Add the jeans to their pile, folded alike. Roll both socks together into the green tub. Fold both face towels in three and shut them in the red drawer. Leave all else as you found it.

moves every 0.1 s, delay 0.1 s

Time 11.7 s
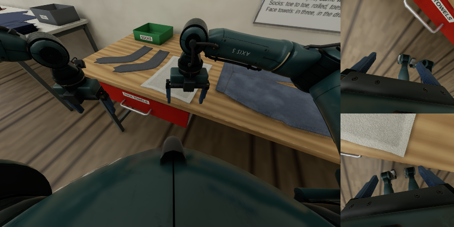C552 R514582329500600499600500498110e587537310 L432585321500600500600500499110e383501272 E501552

hold
E490494
E465478
E432457
E400438
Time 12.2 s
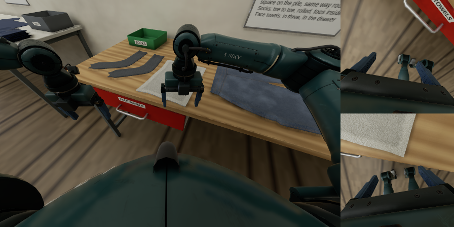C549 R507583330500600499600500506110e581538316 L426586316500600500600500506110e380502263 E497549

E381426
E379425
E395434
E427454
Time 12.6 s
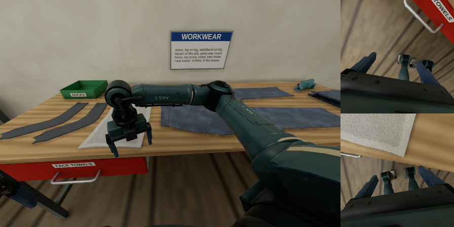C532 R462588319500600499586500552110e533543341 L396591269500600500585500552110e381507201 E469532

hold
hold
hold
hold
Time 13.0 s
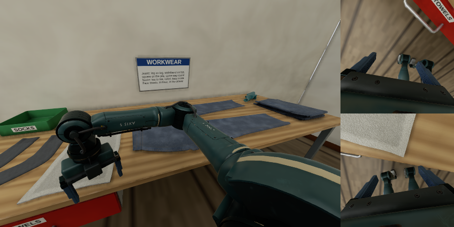C525 R446590309501600499574500567110e512545345 L391594248500600500574500567110e389510178 E458525

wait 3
R500499500 L500499500
R500495500e500495500 L500495500e500495500
R500489500e500489500 L500489500e500489500
R500484500e500483500 L500484500e500483500
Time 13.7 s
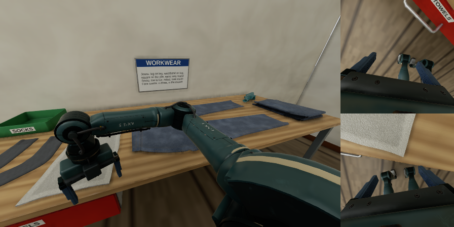C525 R446590309501600499574500567110e511546345 L391593247500600500574500567110e389510178 E458525

R500480500e500480500 L500480500e500480500
R500476500e500478500 L500476500e500478499
R500473500e500476500 L500473500e501477499
R500475500e500477500 L500475500e501477499
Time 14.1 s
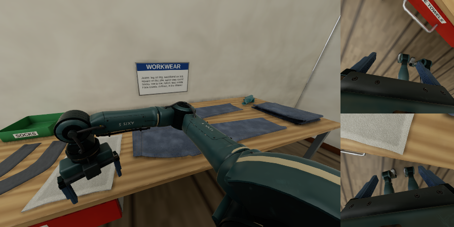C525 R446589309500600499574500567110e511546345 L391593247500600500574500567110e389511177 E458525

R500477500e500478500 L500477500e500478500
R500479500e500478500 L500479500e500478501
R500479500e500478500 L500479500e500478500
R500479500e500478500 L500479500e500478500
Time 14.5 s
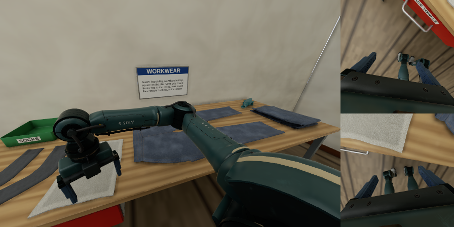C525 R446589309501600499574500567110e511546345 L391592247500600500574500567110e389510177 E458525

R500478500e500478500 L500478500e500478500
R500478500e500478500 L500478500e500478500
R500479500e500479500 L500479500e500479500
R500479500e500479500 L500479500e500479500
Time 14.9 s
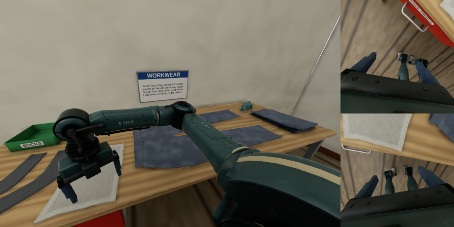C525 R446589309501600499574500567110e511546345 L391592247500600500574500567110e389510177 E458525

R500479500e500479500 L500479500e500479500
R500479500e500479500 L500479500e500479500
R500480500e500479500 L500480500e500479500
R500480500e500479500 L500479500e500479500
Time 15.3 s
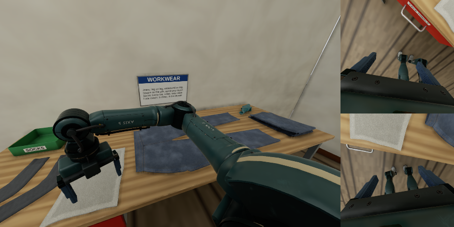C525 R446589309501600499574500567110e511546345 L391592247500600500574500567110e389510177 E458525

R500479500e500479500 L500479500e500479500
R500478500e500479500 L500479500e500479500
R500480500e500480500 L500481500e500480501
R500481500e500481500 L500481500e500481501
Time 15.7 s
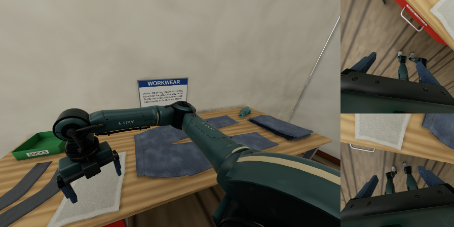C525 R446589309501600499574500567110e511546345 L391592247500600500574500567110e389510177 E458525

R500484500e500482500 L500483500e499482501
R500488500e501485500 L500488500e498483502
R500493500e501491500 L500493500e499489502
L500498500
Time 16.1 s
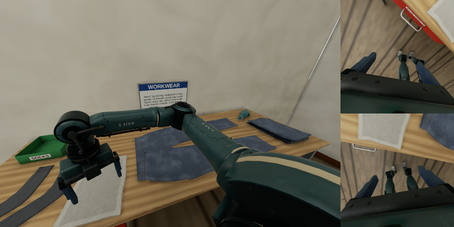C525 R446590309501600499574500567110e511546345 L391594247499600500574500567110e389510178 E458525

R500500500
hold
hold
E493504
E471515
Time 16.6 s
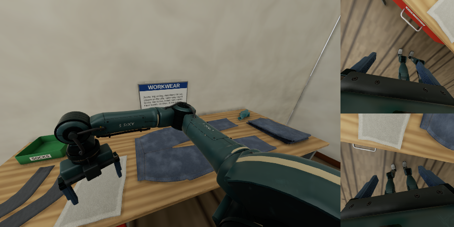C525 R445590309501600499574500567110e511546345 L391594247499600500574500568110e389510178 E458525

E444528
E425537
E429535
E452524
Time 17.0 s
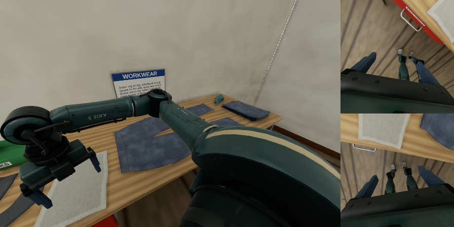C531 R429588295501600499557500582110e485543345 L390591223499600500557500582110e403507155 E445531

hold
hold
hold
hold
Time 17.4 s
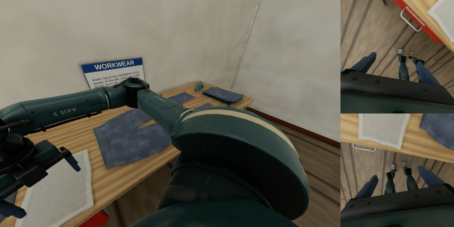C535 R422587287501600500547500588110e472542343 L392590210500600500546500589110e414506144 E438535

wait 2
E502500
E514499
E536498
E564497
E593496
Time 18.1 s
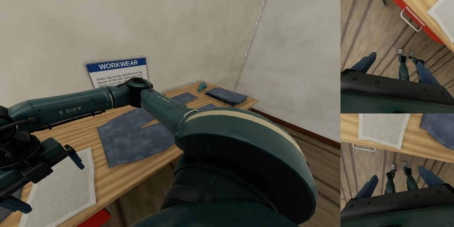C535 R425587291501600500551500586110e477542344 L391590215500600500551500586110e409506148 E441535

E620495
E642494
E658493
E668492
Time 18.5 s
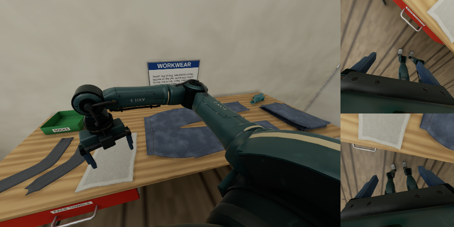C533 R466588321500600499588500547110e539543340 L398591274500600500588500548110e379507207 E472533

E670492
E666492
E655493
E638493
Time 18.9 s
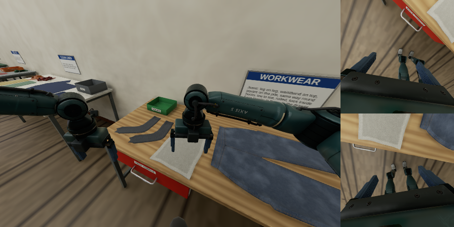C532 R526588324500600499599500485110e596543296 L444591326500600500599500486110e389507284 E509532

E615494
E587496
E556497
hold
